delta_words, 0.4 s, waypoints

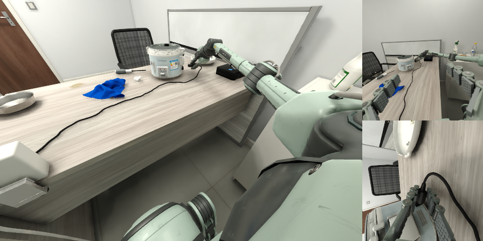R 84 274 878, -34 62 70, 15 77 -62, 22. L -357 14 214, 67 7 74, 74 -16 -66, 116. Camera 330, 0 67 74, 100 0 0

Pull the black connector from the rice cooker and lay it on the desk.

R left 29 up 10 near 148 tipnear 21 cw 8 tipleft 3 close 22 L right 0
